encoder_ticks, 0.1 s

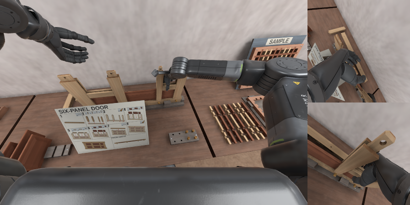R joints 89 32 -101 100 54 -64 70, 520 -77 208, -4 0 -100, 99 16 -4, 40, tips 15 19 125, 21 74 126, 4 74 125, -13 75 122, -28 77 109. L joints 85 62 -51 122 72 -99 157, 464 257 479, 64 -57 -52, -22 -78 59, 50, tips 15 -14 124, 21 -79 126, 3 -79 125, -13 -80 122, -27 -82 109. Torso joints 393. Base. Head 0 55. Camera 63 1 675, 57 0 -82, 0 -100 0
3058,2407,904,3185,2659,1322,2849,40,15,19,125,21,74,126,4,74,125,-13,75,122,-28,77,109,3019,2758,1470,3440,2873,922,3837,50,15,-14,124,21,-79,126,3,-79,125,-13,-80,122,-27,-82,109,393,0,0,2048,2047,2673

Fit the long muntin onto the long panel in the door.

3071,2407,912,3188,2675,1311,2842,40,15,19,125,21,74,126,4,74,125,-13,75,122,-28,77,109,2995,2800,1473,3456,2878,936,3820,54,15,-11,124,21,-82,126,4,-82,125,-13,-83,122,-27,-84,109,393,0,0,2048,2047,2672
